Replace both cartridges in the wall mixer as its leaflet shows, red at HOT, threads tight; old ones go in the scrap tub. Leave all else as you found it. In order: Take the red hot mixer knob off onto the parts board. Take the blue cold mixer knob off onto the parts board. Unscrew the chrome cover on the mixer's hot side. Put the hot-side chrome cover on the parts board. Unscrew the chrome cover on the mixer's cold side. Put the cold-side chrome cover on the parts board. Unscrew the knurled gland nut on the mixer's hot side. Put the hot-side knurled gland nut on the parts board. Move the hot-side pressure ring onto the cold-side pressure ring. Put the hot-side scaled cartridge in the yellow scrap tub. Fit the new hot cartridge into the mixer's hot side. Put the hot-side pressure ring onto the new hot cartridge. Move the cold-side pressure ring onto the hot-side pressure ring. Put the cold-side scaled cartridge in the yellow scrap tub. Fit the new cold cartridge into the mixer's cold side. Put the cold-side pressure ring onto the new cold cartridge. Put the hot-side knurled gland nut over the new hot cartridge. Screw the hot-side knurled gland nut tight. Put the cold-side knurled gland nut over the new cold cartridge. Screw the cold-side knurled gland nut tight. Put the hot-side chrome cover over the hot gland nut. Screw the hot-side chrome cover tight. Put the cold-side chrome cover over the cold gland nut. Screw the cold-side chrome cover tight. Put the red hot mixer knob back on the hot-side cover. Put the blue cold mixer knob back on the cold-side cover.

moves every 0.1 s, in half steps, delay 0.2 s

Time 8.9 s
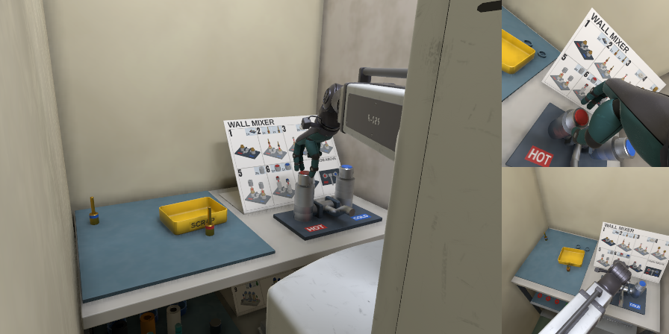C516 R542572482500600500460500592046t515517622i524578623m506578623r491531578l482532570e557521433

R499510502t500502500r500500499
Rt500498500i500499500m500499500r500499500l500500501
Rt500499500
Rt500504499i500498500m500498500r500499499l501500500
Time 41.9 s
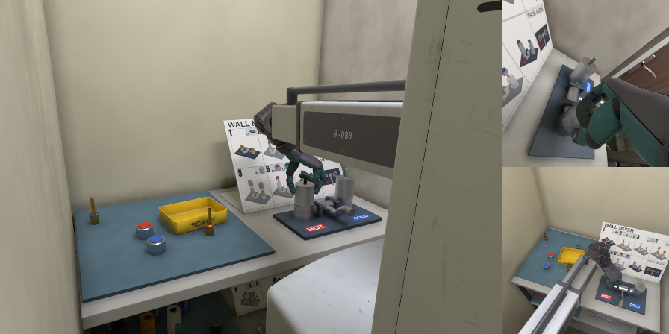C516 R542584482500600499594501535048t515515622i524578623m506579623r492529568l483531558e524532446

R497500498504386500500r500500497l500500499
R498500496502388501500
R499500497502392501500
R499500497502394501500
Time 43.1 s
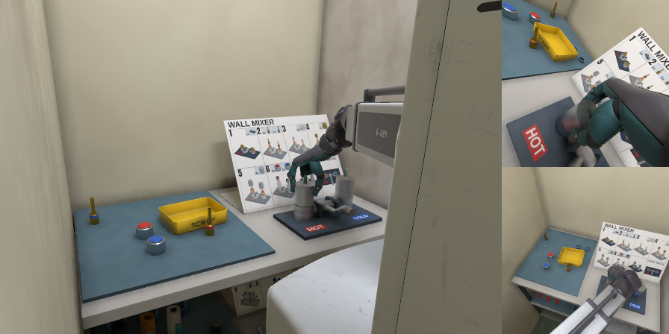C516 R542584481501600501408501540048t515515622i524578623m506579623r492529564l483531557e566532449

R502500501499452502500t499500500i500501500m500501500r500500501
R500500500497474501500t499500500r500500501
R500500500497492501500t499499500i500501500m500501500r500500499
R500500500500508500500i500501500m500501500r500500499
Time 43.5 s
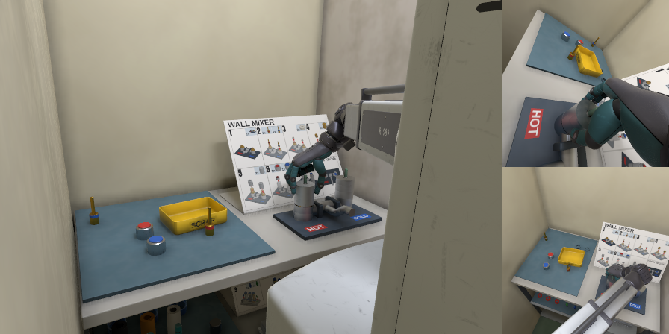C516 R542584481500600501400500504050t515514622i524579623m505579623r493529565l483531557e568532458

R500500500500520500500t500499500m500501500
R500500500500536500500t500495500i500505500m500505500r500500501
R499500502500558500500t500492500i500509500m500509500r499500503l500500502
R499500502500580500500t500494500m501508500r499501509l500500508
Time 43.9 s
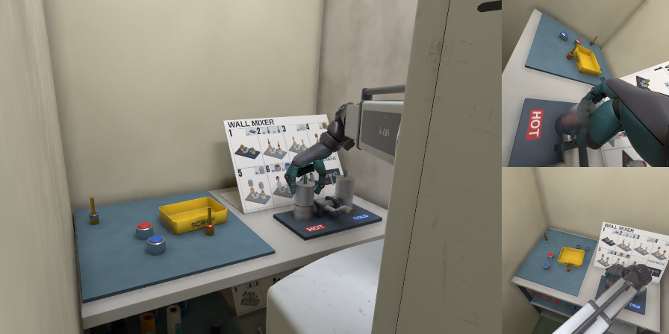C516 R542584481500600500401500517054t514512622i524581623m505582623r493529565l483531557e568532455

R499500502500598500500l500500509
R497500501500608500500l500501509
R496500502502612501500r500501503
R498500503503612499500r500501503l500502505
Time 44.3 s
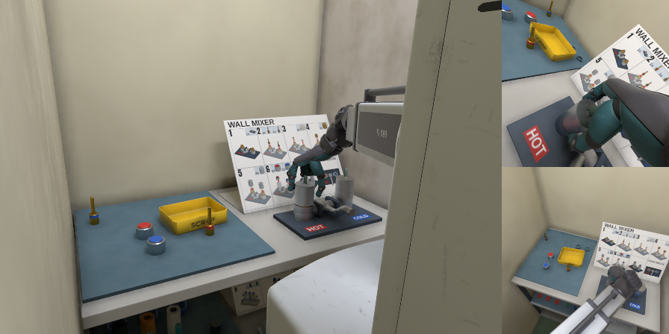C516 R542585481500600499433501574068t514506622i524589623m506589623r492530574l483531565e562531439

R498498503503610499500r500501503l500501502
R496498502501608498500l500501502
R497498505501610498500l500500502
R499498506502612497500
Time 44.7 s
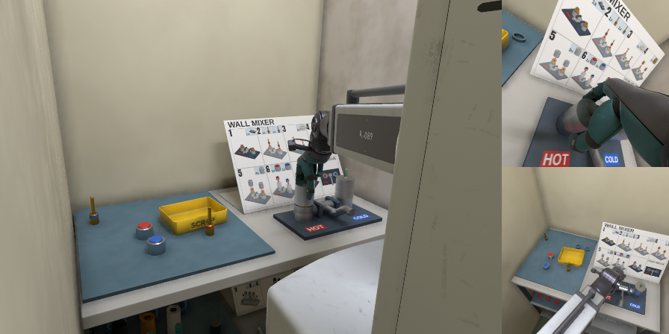C516 R542585481499600499506501600068t514506622i524589623m506589623r492531577l482532569e547531430

R500498507502612497500
R500500504499612497500
R500500504499614497500
R501500503499614497500t501503500i500499500m500497500
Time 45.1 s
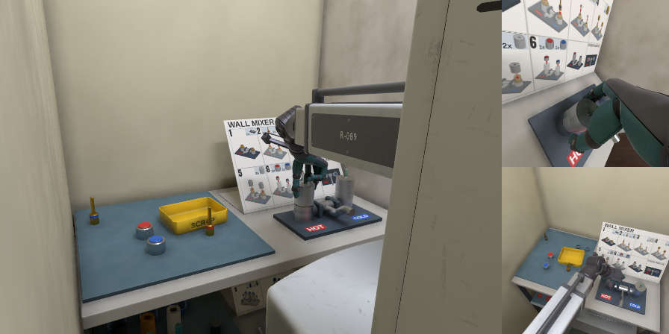C516 R542584482499600500569501572068t514506622i524589623m506589623r492531578l482532570e534531434

R502500504498614499500t501505500i500497500m500495500
R502500504496606500500i500496500
R501500503496592500500i500495500m500495500
R499500502497574498500t500502500i500495500m500495500
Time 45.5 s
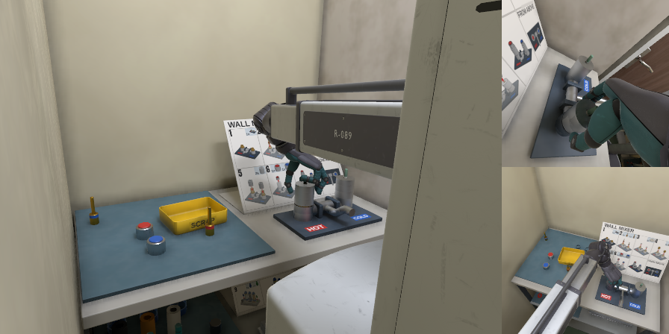C516 R542584482499600501599501490061t515509622i524586623m506585623r492531578l482532570e521532457

R502498501498550499500i500495500m500495500
R502498501497528501500t500502500i500495500m500494500
R502500501497510501500t500503500i500495500m500494500
R499500502498494499500t500504500i500495500m500494500
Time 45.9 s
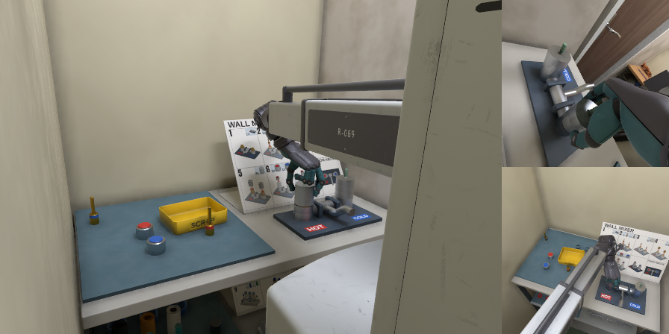C516 R542584482500600501589500454054t515511622i524581623m506581623r492531578l482532570e522532467

R499500502500482500500t500500499i500499500m500499500
R498500503500466500500t500505499i500498500m500496499
R498500503500444500500t500511498i499495500m500493498r500499496l501500497
R497500501500422500500t500515497i499492499m500490497l502499496
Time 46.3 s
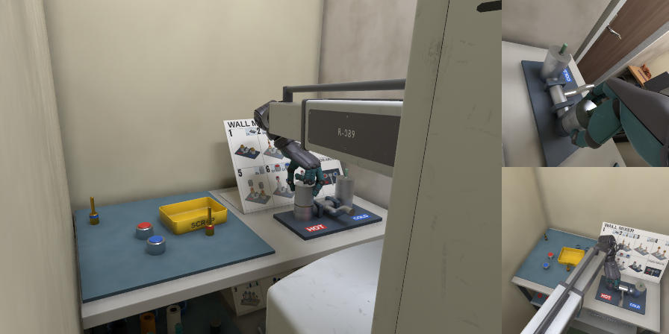C516 R542584482500600500593500463051t516513622i524579623m506579624r492531578l482532570e521532465

R497500501500404500500t500514498i499491499r500499496
R497500501502392501500i499490499m500489497r500499496l502499496
R497500501502386501500r500499496l501499496
R497500498503386499500t501514498r500499496l501499496
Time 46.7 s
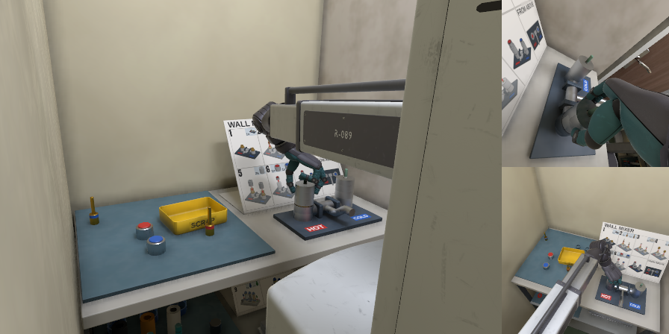C516 R542584482500600499598500517049t515515622i524578623m506579623r492530575l483531566e522532453

R497500498503388499500i499491500r500499496l501499496
R498500496502388501500m500489498r500499496
R499500497502390501500
R499500497502392501500r500499496l500501499
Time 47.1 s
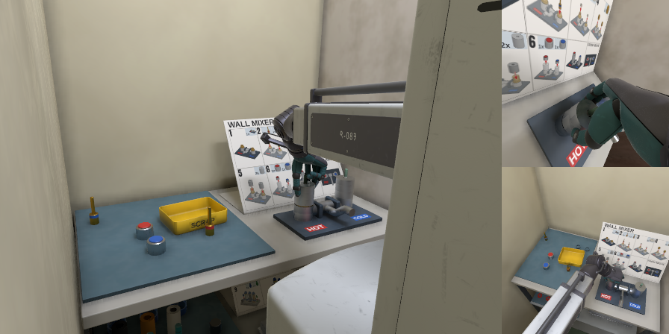C516 R542584482500600499546501589049t515515622i524579623m506579623r492529570l484529560e537531432

R499500497502394501500
R501500498502392501500
R501500498501390503500r500500497l500501499
R501500498501388503500
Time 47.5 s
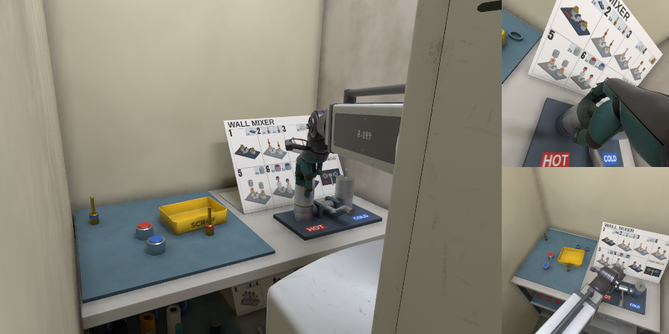C516 R541584482501600499479501598048t514515622i524579623m506579623r492528567l484530559e550531430

R503500499501388503500
R503500499499392502500r499500497l500500499
R503500499499404502500
R503500499498420503500t501509499i500494500m500493499r500500499
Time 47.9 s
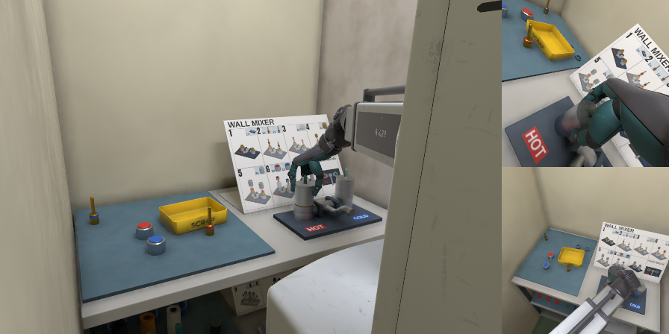C516 R542584481501600501411501545048t515515622i524578623m506579623r492528565l483531557e566531447

R503500499497444501500t500502500i500499500m500499500r500500501l500500501
R502500501497468501500t500499500i500501500m500501500
R502500501497486501500r500500501
Ri500501500m500501500
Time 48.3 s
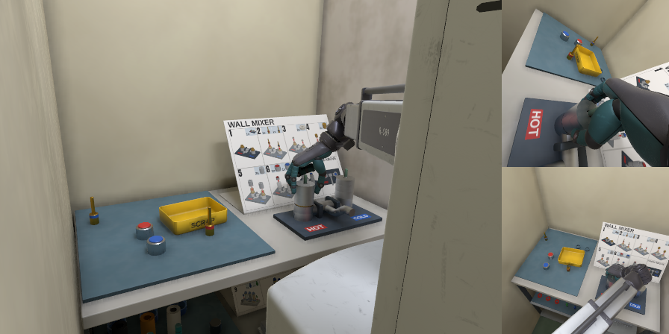C516 R542584481500600501400500506050t515514622i524579623m506579624r492528565l483531557e568532457

Rt500499500i500501500m500501500
R500500500500500500500t500496500i500503500m500504500
Rt500492500i500510499m500510499r500500503l500500505
Ri500510499
R499500502500502500500t500496500m500505499r499502507l500501509
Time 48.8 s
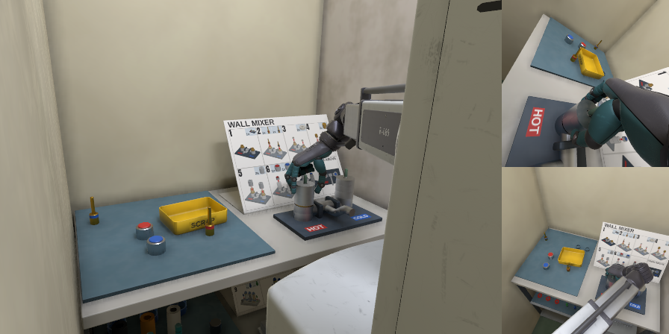C516 R542584481500600500400500502054t515512622i524581623m506582624r492528566l483531557e568532460

R499500502500506500500i500502500r499502506l500501506
R499500502500514500500i500499500m500499500
R499500502500524500500r500501503l500501502
R499500502500544500500r500501503l500501502
